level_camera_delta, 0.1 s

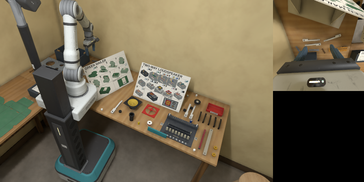R -347 924 1467, -2 100 1, -44 0 -90, 79. Base. Camera 2012, 3 68 73, 100 -5 0

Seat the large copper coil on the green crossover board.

R538489459499499499500
